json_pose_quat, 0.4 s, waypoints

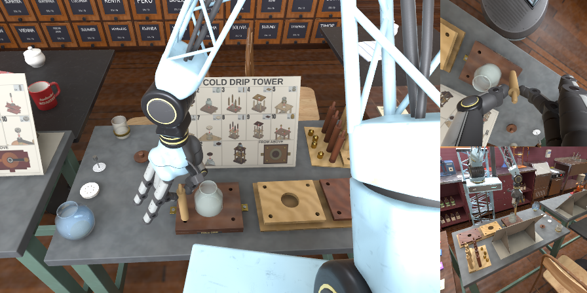R 385 316 168, -2 1 -100, -63 77 2, 15, tips 0 -20 175, 30 101 174, 0 18 178, -30 102 174. Camera -33 167 765, 70 9 -71, 13 -99 1
{"arm": {"position": [0.385, 0.316, 0.168], "rotation": [0.009, 0.337, -0.942, -0.009], "gripper": 0.015, "thumb": [0.000, -0.020, 0.175], "index": [0.030, 0.101, 0.174], "middle": [0.000, 0.018, 0.178], "ring": [-0.030, 0.102, 0.174]}}

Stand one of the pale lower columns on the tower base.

{"arm": {"position": [0.386, 0.316, 0.165], "rotation": [0.008, 0.337, -0.941, -0.011], "gripper": 0.000, "thumb": [0.000, 0.003, 0.165], "index": [0.030, 0.108, 0.170], "middle": [0.000, -0.018, 0.159], "ring": [-0.030, 0.108, 0.170]}}
